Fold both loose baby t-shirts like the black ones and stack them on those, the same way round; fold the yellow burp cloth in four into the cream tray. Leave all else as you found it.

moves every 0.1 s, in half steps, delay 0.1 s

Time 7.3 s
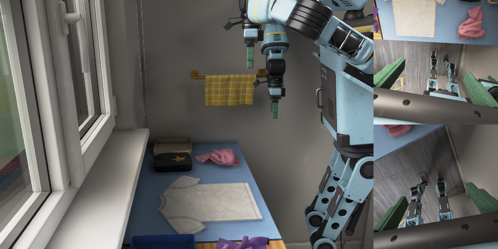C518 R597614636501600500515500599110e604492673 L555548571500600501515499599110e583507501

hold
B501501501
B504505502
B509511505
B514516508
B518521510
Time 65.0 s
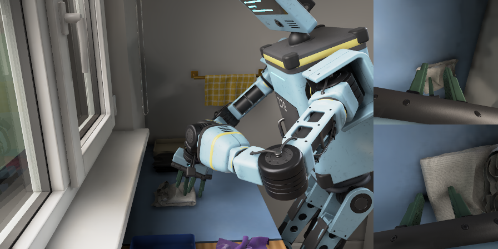C518 R500664543481598499402481493046e538613615 L492637504474593527409467527030e550586427

R500504500
R500504500
R500504500
R500504500
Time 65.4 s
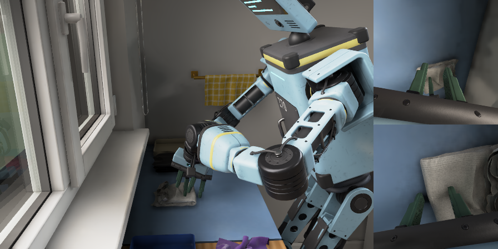C518 R500665543481598499402481493046e538613615 L492637504474593527409467527030e550586427

R500504500
R500506500
R498506501500500500494
R496506500
R496504500500500500494
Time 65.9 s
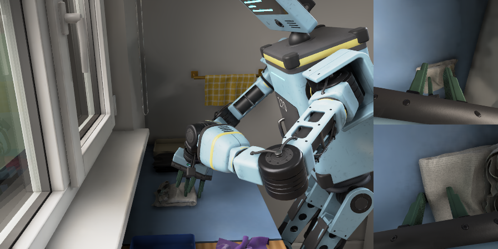C518 R500665543481598499402481493040e538613615 L492637504474593527409467527030e550586427

R496504500
R496506501499500498493
R496506501
R496506501502500499494
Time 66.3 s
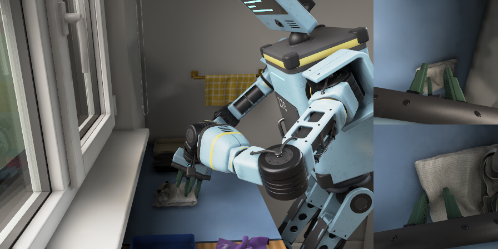C518 R499665543481598498402481493028e538613615 L492637504474593527409467527030e550586427

R496506501502500499500
R496508501501500497493
R494506502
R496506501501500497493
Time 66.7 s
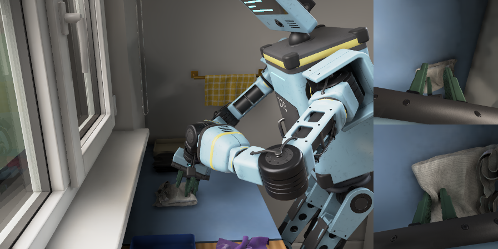C518 R497665543481598499402481493017e538613614 L493637504474593527409467527030e550586427

R494506502
R496508501500500500493
R494506502500500500494
hold
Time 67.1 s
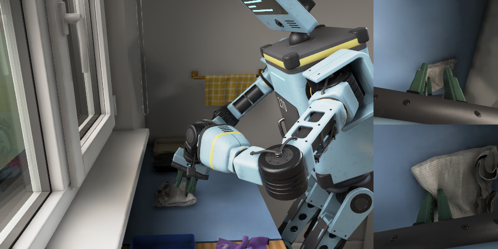C518 R497664542481598498402481493009e537612614 L493637504474593527409467527030e550586427

R494508502
R494506502
hold
hold
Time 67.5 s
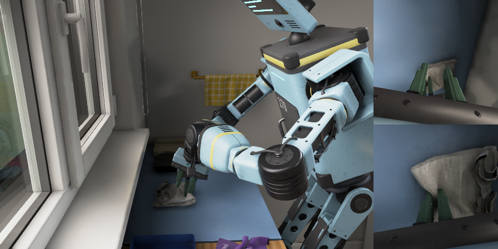C518 R496664542481598499402481493009e537612614 L492637504474593527409467527030e550586427

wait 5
R499506503
hold
R500500500500500500500
R498494501
R494488502502502499500
R491472504503502501500
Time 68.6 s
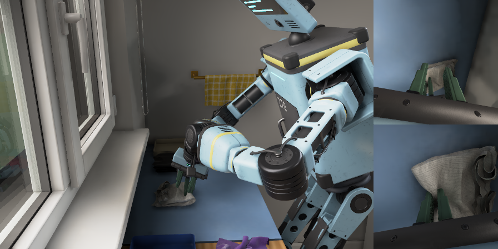C518 R495662543481598499402481494009e537612614 L492637504474593527409467527030e550586427

R488454502
R487446501501500502500
R487444501501500502500
R487442501500502504500
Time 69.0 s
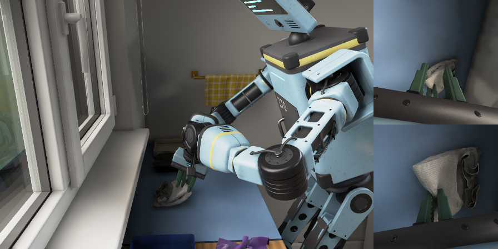C518 R493651543479598500402479494009e533608613 L492636504474593527409467527030e550586427

R485442501500502504500
R484444504500502506500
R485444506500504506500
R489444506498506507500
